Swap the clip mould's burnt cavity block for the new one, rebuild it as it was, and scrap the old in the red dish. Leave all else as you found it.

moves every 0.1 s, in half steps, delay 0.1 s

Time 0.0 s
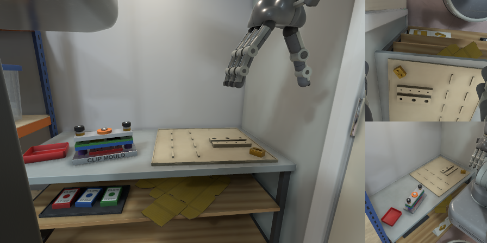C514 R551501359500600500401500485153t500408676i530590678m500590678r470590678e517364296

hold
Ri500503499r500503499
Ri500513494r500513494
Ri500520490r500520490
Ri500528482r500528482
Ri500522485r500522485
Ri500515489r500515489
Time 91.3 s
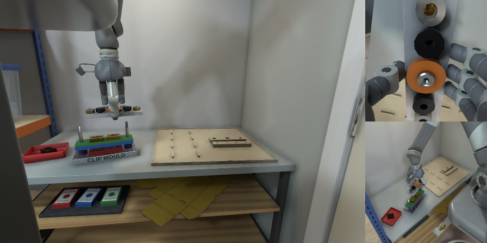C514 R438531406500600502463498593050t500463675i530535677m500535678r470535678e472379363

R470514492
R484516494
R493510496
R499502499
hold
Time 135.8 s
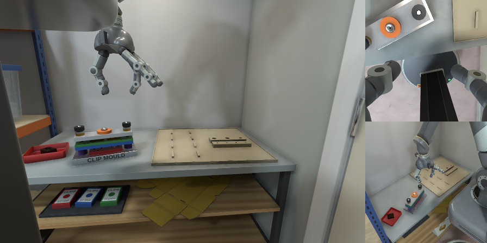C514 R449509394503600499599497488070t500453676i530624657m500545678r470624657e456358341

done
